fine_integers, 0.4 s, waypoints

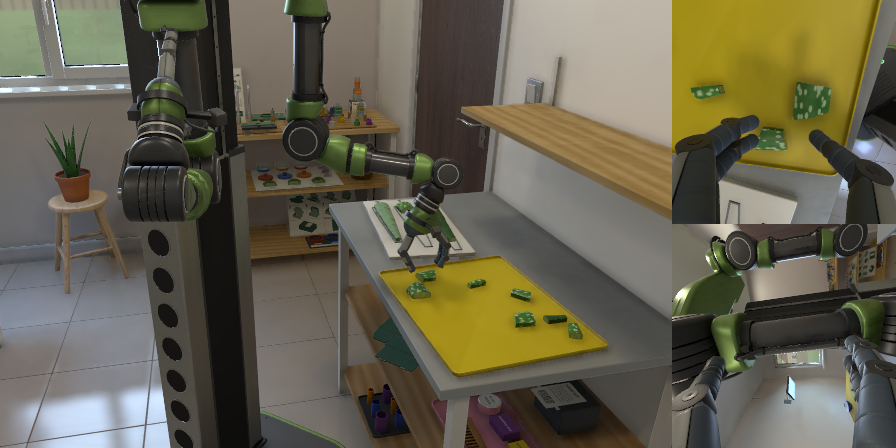R 117 -264 1373, -57 81 14, -12 9 -99, 126, tips 0 -75 146, 12 74 147, -12 74 147. L 341 305 870, 12 6 -99, -72 -68 -13, 54, tips 0 36 145, 12 -35 146, -12 -35 146. Base. Camera 784 -940 1530, -45 80 -39, 87 49 0
11704,-26379,137311,-13884,-4113,5417,12610,0,-7485,14559,1151,7363,14674,-1152,7363,14674,34079,30452,86997,-27812,12102,-1274,5424,0,3631,14549,1152,-3502,14645,-1151,-3505,14635,0,0,0

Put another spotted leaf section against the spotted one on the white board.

11720,-26364,137312,-13888,-4112,5413,12610,0,-7483,14560,1152,7360,14675,-1152,7360,14675,34141,26106,85273,-28547,12331,-662,5468,0,3638,14549,1151,-3526,14644,-1151,-3529,14633,0,-4,-3
